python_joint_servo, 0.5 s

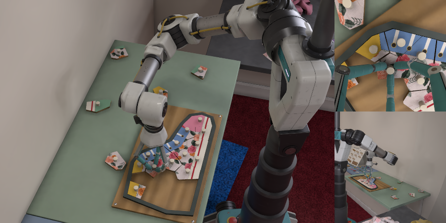R joints 55 33 -74 106 -119 93 61, 399 -33 30, 0 0 -100, -99 -12 0, 17, tips 0 -15 200, 13 7 200, -13 8 200. Torso joints 413. Base. Camera 462 1004 1420, -7 -68 -73, -100 9 1
arm.servo_j([0.967, 0.576, -1.295, 1.842, -2.077, 1.619, 1.061])
arm.gripper.move(0.017)
arm.move_thumb(0.000, -0.015, 0.200)
arm.move_index(0.013, 0.007, 0.200)
arm.move_middle(-0.013, 0.008, 0.200)
torso.move(0.413)
base.move(0.000, 0.000, 0.000)

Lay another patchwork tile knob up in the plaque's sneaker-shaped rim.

arm.servo_j([0.993, 0.579, -1.281, 1.864, -2.050, 1.650, 1.065])
arm.gripper.move(0.029)
arm.move_thumb(0.000, -0.021, 0.200)
arm.move_index(0.018, 0.011, 0.200)
arm.move_middle(-0.018, 0.010, 0.200)
